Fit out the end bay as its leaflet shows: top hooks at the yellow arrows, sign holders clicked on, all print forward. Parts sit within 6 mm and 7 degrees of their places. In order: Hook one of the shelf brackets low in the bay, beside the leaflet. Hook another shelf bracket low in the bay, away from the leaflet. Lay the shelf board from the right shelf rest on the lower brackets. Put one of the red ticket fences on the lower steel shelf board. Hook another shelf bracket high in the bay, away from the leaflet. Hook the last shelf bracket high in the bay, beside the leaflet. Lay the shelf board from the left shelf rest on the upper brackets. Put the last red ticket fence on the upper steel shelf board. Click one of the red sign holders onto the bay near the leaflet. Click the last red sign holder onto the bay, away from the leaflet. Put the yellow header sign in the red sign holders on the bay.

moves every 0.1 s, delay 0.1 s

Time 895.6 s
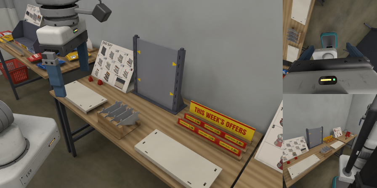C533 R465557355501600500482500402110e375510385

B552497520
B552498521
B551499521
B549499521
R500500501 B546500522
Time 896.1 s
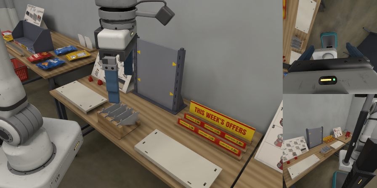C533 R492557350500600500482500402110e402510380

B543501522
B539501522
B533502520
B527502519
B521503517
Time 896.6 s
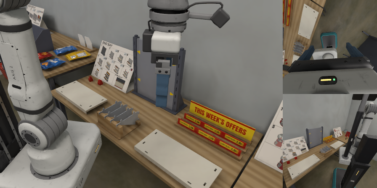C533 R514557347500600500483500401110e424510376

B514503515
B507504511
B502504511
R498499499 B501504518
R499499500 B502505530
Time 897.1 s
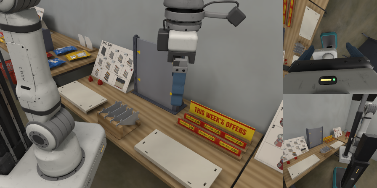C533 R519557349500600500486500401110e431510375

B504505544
R501501501 B504505557
B506505570
R500500501 B507506582
B507506591
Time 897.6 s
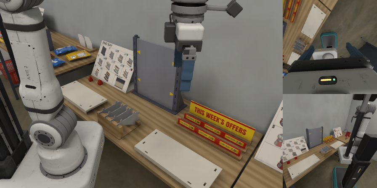C533 R525557364501600500500500400110e433510377

R500500500 B507506599
B509508602
B510509601
B509507597
B506507594
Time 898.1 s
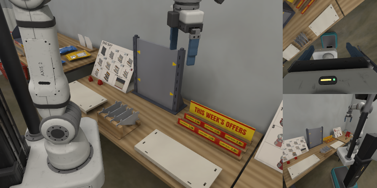C533 R529558397500600500528500404110e437510382

B510512580
B509511566
B504506552
B504509542
R500500502 B502512527
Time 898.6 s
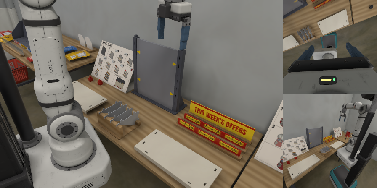C533 R524557421500600501551500414110e439510387

B499510517
hold
R499498497
hold
hold
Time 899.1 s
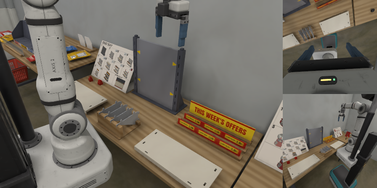C533 R524557427500600500554500416110e440510388

R500500498
hold
hold
hold
hold
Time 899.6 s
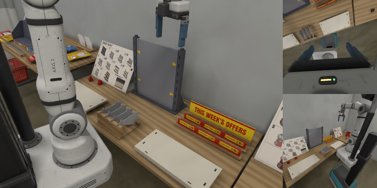C533 R524557427500600500554500416110e440510388

hold
R494510506500499500460 B500500500
R487523512500499500460
R481535520500498500460
R476542523500497500460
R473546525500497500460
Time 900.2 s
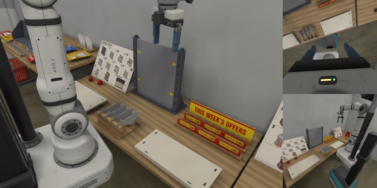C533 R520566432500600500556500417091e438510387

R473549527500497501460
R473549527500497501460
R472549527500497501467
R472549527500497501500
R473549527501497500500
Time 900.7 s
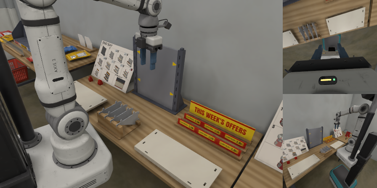C533 R505592446499600499561500420046e438510387

R473549527501497500500
R472549527501497501500
R472549527500497501500
R473549526500497500500
R472549526501497500500
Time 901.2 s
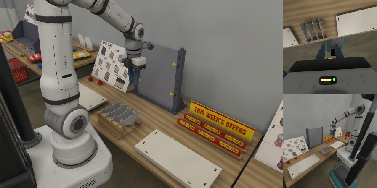C533 R490619461499600499565500424031e445511398

R472549526501497500500
R473549526501497500500
R473550527501497500500
R473550526501498500500
R474550525501498500500
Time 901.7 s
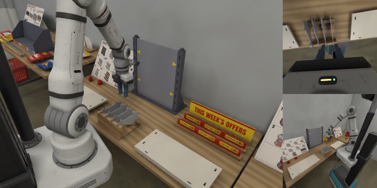C533 R475646475500600499569499428031e452517420

R476549522501497500500
R479545519501497500500
R485534515
R490523510501499500500
R495511505
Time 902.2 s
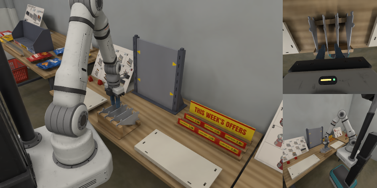C533 R464670486500600499572499431031e453529445

hold
hold
hold
hold
R500513501
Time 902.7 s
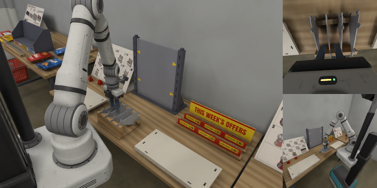C533 R462673488500600500572500431031e453531447

R499526502501500500487
R499534502
R499533501
R500529500
R500522500
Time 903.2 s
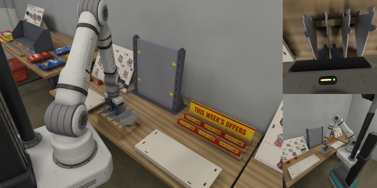C533 R462688488500600500572500431018e455540457

R500512500
hold
hold
R500500499500499500482
hold
R500500500500500500500
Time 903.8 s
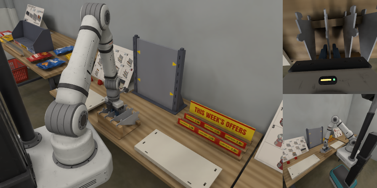C533 R462692488500600501573500431018e456545461

hold
hold
hold
hold
hold
R500485500
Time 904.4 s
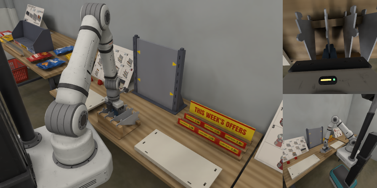C533 R462692488500600501573500432003e456545461

R500470501
R503458505
R505455514500501500500
R510461532
R514472549
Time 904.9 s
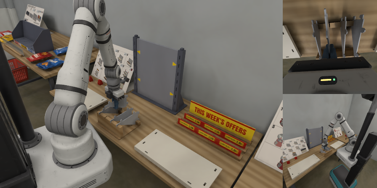C533 R464674493500600501572501431003e454534451

R512486560
R507496564
R502505564
R500511563
R500515559
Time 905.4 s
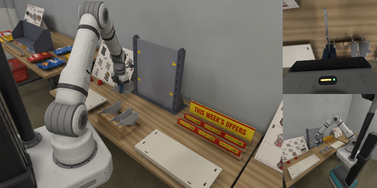C533 R468671525500600500572500431003e455543460

R500516552501499499500
R502514540
R505512529
R508510521
R507508516
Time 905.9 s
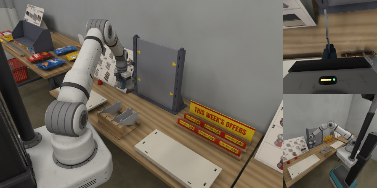C533 R470678548500600500573500432003e455563474

R504504509501500500500
R501501503
hold
hold
hold
R501498500
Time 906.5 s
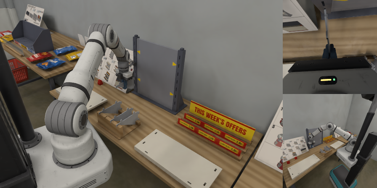C533 R472680551500600501573500432003e457568476

R502498501
R503499503
R503500503
R502499503
R500499502
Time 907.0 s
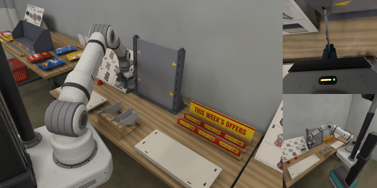C533 R473680552500600501573500432003e457569477

R499499502
R499499503
R500499503
hold
R500499501
